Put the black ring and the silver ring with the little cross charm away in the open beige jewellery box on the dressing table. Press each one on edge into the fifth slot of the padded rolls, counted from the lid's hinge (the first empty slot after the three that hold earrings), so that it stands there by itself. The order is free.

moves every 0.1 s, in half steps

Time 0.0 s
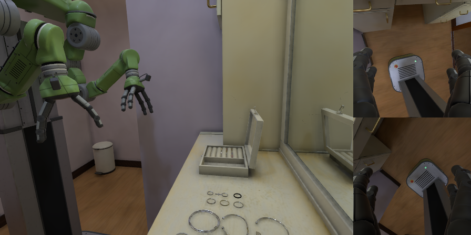C511 R423532383515599495412511454126t518426647i518574647m482574647r482426647e349506407 L455532462515591461456471415126t518574647i518426647m482426647r482574647e380513500

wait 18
R500498500 Lt500499500i500501500m500501500r500499500
R502490500498496500500t500506500i500494500m500494500r500506500 L502496496498494502500t500494500i500506500m500506500r500494500
R506478499496492498500t500512500i500489500m500489500r500511500 L507492491496488504500t500488500i500512500m500512500r500488500
R516462497494488495500t500511500i500489500m500489500r500511500 L513488485493480505500t500489500i500512500m500512500r500488500
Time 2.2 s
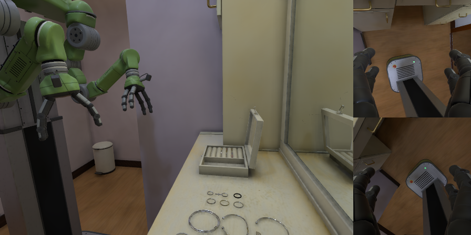C511 R423530383515599494413511452119t518433647i518567647m482567647r482433647e350505407 L456531461516590460460469414119t518567647i518433647m482433647r482567647e381513499

R529448494492484495500t500509499i500490499m500490499r500510499 L520484478491472509500t500491500i500511500m500511500r500489500
R543446494492480495500t500506500i500489500m500489500r500511500 L522480474491466511500t500494500i500511500m500511500r500489500
R553450491492480495500t500505500i500489500m500489500r500511500e550476482 L525478472489464511500t500495500i500511500m500511500r500489500
R561458489492482495500t500505500i500488500m500488500r500512500e560484481 L525478472489464511500t500495500i500511500m500511500r500489500
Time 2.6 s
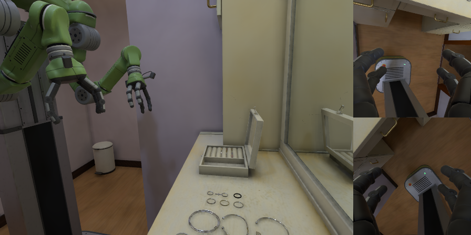C511 R432519381519598491420510440095t518443647i518554647m482554647r482446647e357499404 L460527456518589458483461409094t518557647i518447647m482447647r482553647e387515498

R567464488492484495500t500507500i500489498m500489498r500511498e562486481 L523478472487464511500t500493500i500511497m500511497r500489497
R571470488492486495500t500508500i500489493m500489493r500511493e566490482 L522480474487464513500t500492500i500511493m500511493r500489493
R571474488492488495500t500508500i500488487m500488487r500512487e570494482 L520480476487464513500t500491500i500512487m500512487r500488487
R573478486494488495500t500508498i500488486m500488486r500512486e570496482 L520480478487466513500t500491497i500512487m500512487r500488487
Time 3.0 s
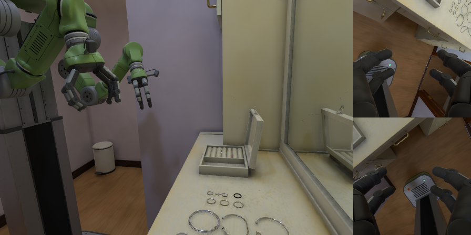C511 R446513378522597488427508432070t518452647i518538640m482538640r482462640e371496400 L465523450522587456511453412070t518548647i518462640m482462640r482538640e394516496

R573482486494490495500t500509494i500489491m500489491r500511491e570498484 L520480478487466513500t500491494i500511491m500511491r500489491e517502493
R573484486494490495500t500509491i500489496m500489496r500511496e570500484 L520482476487466513500t500492490i500511496m500511496r500489496
R573486486494490495500t500510488i500490499m500490499r500510499 L518480476487464513500t500490487i500509499m500509499r500491499
R575488487494490495500t500511489i500494499m500494499r500506499 L516482477487464513500t500489489i500512499m500512499r500488499
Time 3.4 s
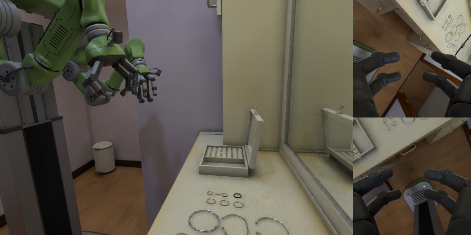C511 R462510375524596487433507426045t518464637i518525631m482525631r482475631e386495397 L470520445525585454537448423044t518535637i518475631m482475631r482525631e400517494

R575488487494492495500t500509493i500495499m500495499r500505499 L516482479485466513500t500491494i500506499m500506499r500494499
R573492488496492496500t500507498i500497500m500497500 L516484481485466515500t500493499i500505500m500505500r500495500
R573492486496492496500t500505500r500502500e559490489 L516484481485466515500t500495500i500504500m500504500r500496500e515500493
R575492487494492495500t500505500m500499500 L516484481485468515500t500495500i500504500m500504500r500496500
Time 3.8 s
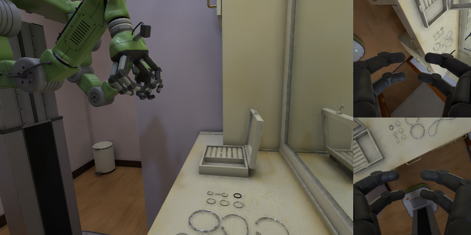C511 R478508373526595485437505422030t518474631i518520631m482520631r482480630e400492395 L474516440528583452560446441026t518525631i518483631m482483631r482517631e405517492

R575494487494492495500i500499499m500499499r500501500 L514482481485468515500t500493500
R575496489494494495500t500505498i500494497m500494497r500505498 L514484481485466515500t500493500
R575496487496494496500t500501500i500499500m500499500r500501500 L516484481485466515500t500494500
R575496487496492496500t500503499i500496499m500496499r500505499 L516484481485468515500t500500499
